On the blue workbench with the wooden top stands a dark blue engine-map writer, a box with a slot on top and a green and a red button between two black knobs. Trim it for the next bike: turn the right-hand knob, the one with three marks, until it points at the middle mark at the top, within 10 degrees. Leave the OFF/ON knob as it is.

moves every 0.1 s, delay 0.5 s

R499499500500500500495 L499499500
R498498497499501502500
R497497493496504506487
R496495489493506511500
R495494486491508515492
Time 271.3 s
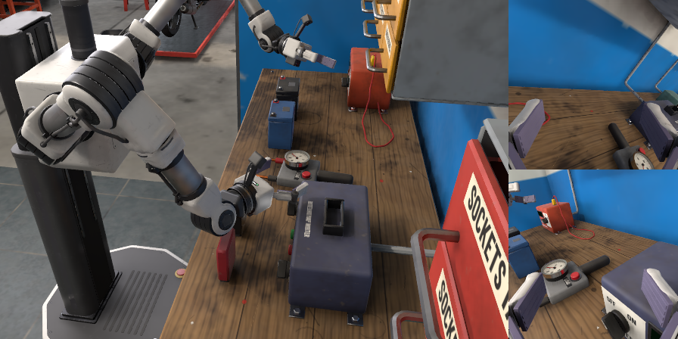C534 R519644464569507572571514431096e442572417 L553625578571507430439457434096e466563639

R495494483490510516500
R495496483489511516492
R495498483488511516500
R495498483487510516493
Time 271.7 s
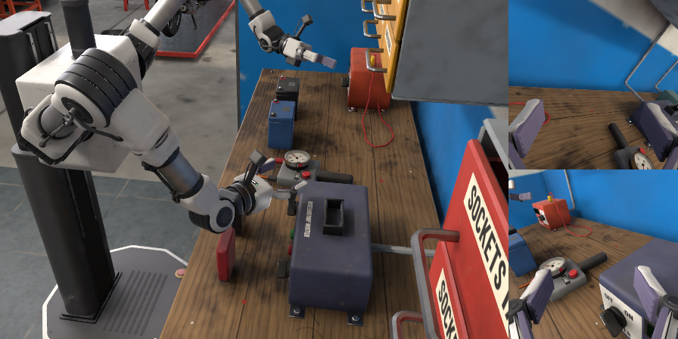C534 R519644462571512570568515428083e440571416 L553625578571507430439456434096e466563638

R495499484486510514500
R495500484485510513494
R495501485484511513500
R495501486483511512494
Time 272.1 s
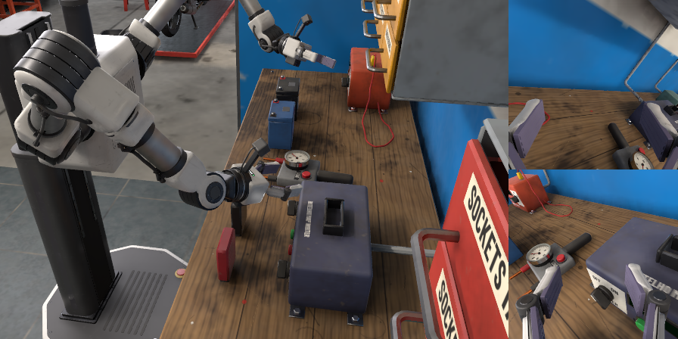C534 R517642456574535558555518419067e428564414 L553625578571507430439456434096e466563639

R495502487483510511500
R495503487482510510494
R495504486482510510500
R495505487482510509500
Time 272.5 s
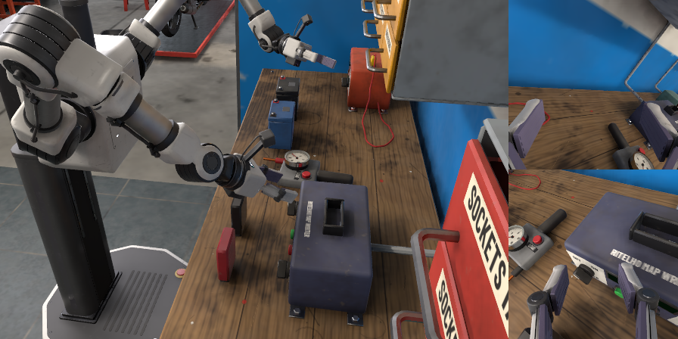C534 R515643449571558540541512409054e422556418 L553625578571507430439456434096e466563638

R495506487482510509500
R495506486482510509500
R495507485482511508500
R495508485482512507500
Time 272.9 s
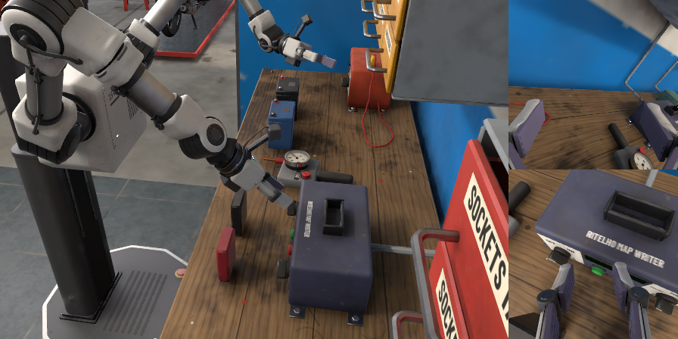C534 R514643444566574516527496404041e422549429 L553625578571507430439456434096e466563638

R494510484482513507500
R494511483483513506500
R493513481484514506500
R493516479485516505500
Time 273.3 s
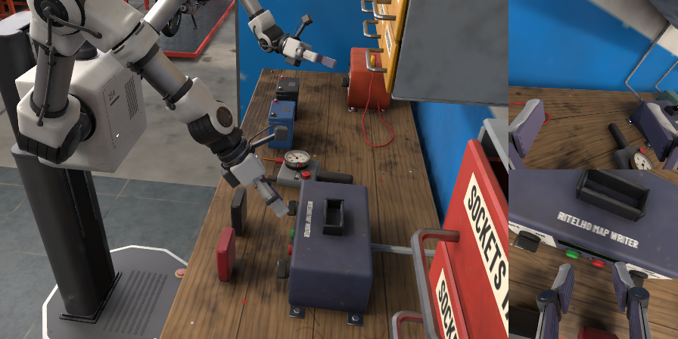C534 R512645438557582490516477404041e426544443 L553625578571507430439456434096e466563638

R493517480488516503500
R494517482491514501500
R495513487494510501500
hold
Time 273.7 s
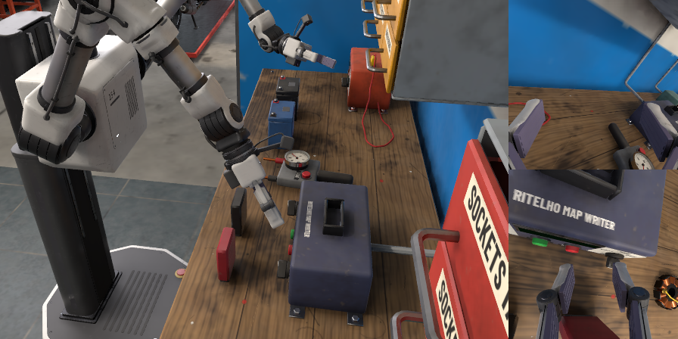C534 R510649432546581463504457410041e434544456 L553625579571507430439456434096e466563638

R498502499499502500500
R498500500
hold
hold
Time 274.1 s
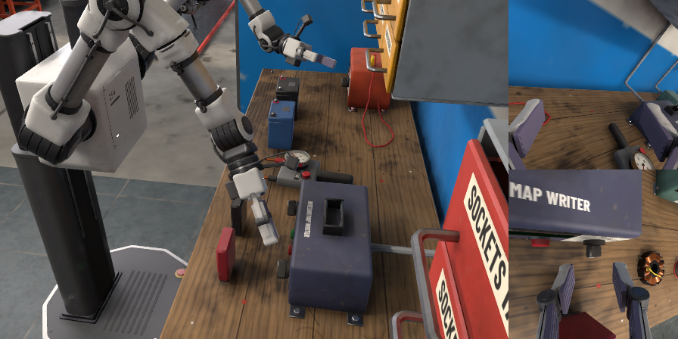C534 R508655425533576444488444418041e443549462 L553625578571507430439456434096e466563638

hold
hold
R498500499
hold
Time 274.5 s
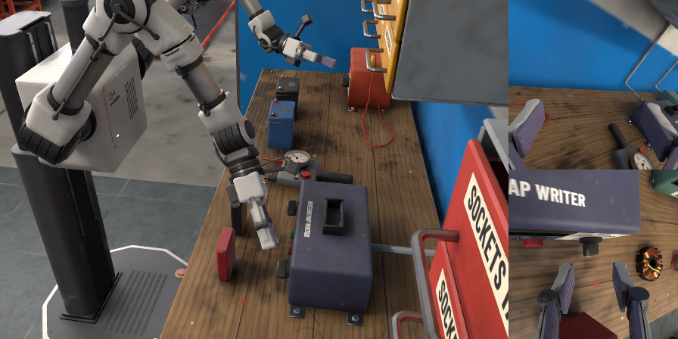C534 R508656424531575441486443419041e446551462 L553625579571507430439456434096e466563639

R498499499
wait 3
R503510493500499500500
R508519487
R509522484
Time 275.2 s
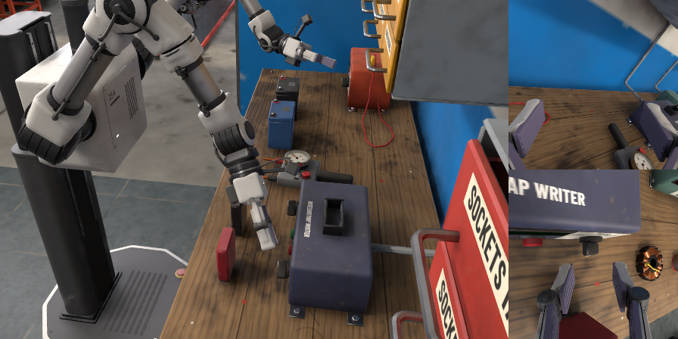C534 R508656424531575441486443419041e446551462 L553625578571507430439456434096e466563638

R508518486
R504512490
R501507494
R500502497
hold
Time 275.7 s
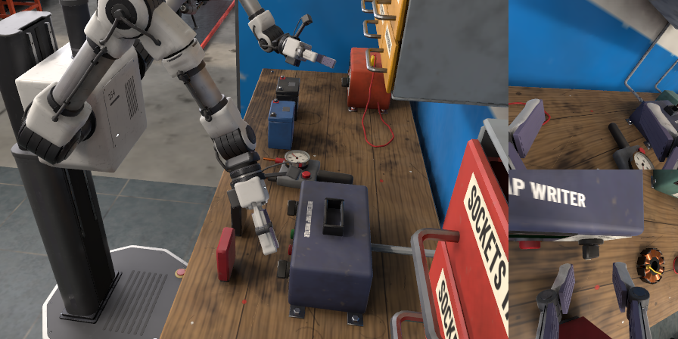C534 R509659422532575442487443419041e448553459 L553625579571507430439456434096e466563638

hold
R499500500500500500460
hold
hold
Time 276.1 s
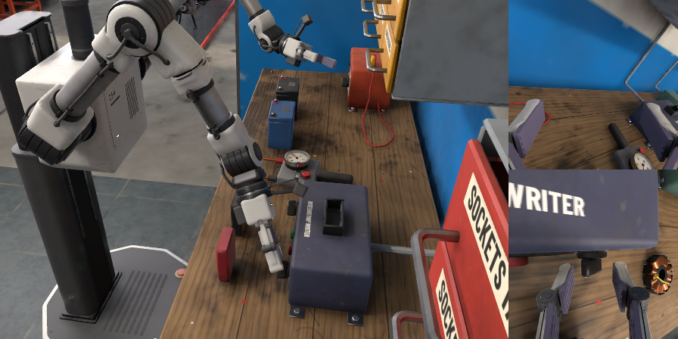C534 R512665417531575442487443419042e452558453 L553625578571507430439456434096e465563639

hold
hold
hold
R498500498501500500500
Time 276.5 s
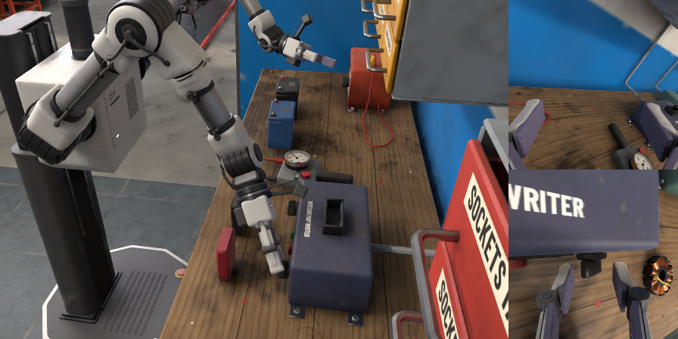C534 R512665417532575442487443419040e452558453 L553625578571507430439456434096e466563639

R498499498506500499500
R498499498512500498500
R498498497518500497500
R498499497520500496500
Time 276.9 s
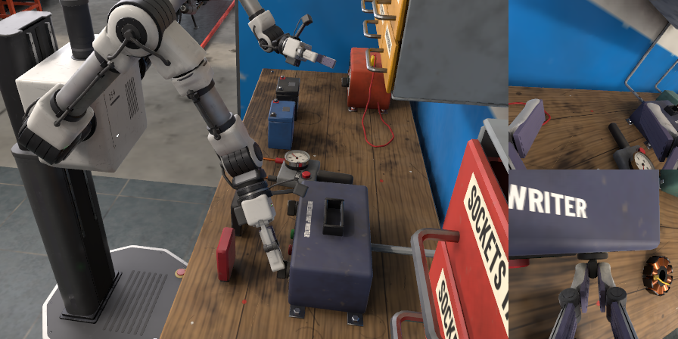C534 R512665418532575442487443419009e452558454 L553625579571507430439456434096e466563639

R498499497522500496500
R498499497522500496500
R498499497521500496500
R497500497520501496500
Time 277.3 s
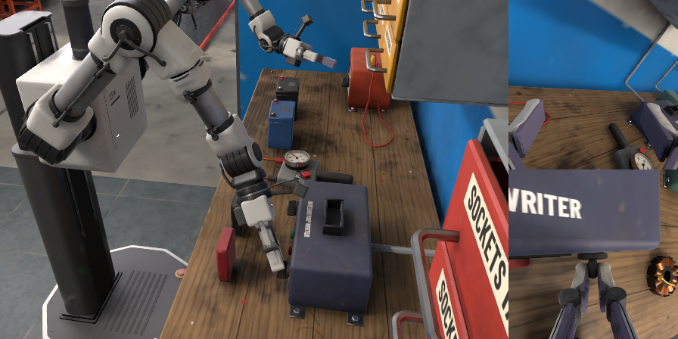C534 R512665418532579447487449415009e449557450 L553625578571507430439456434096e466563638

R498500497517501496500
R498500498514501497500
R498500499508500498500
hold
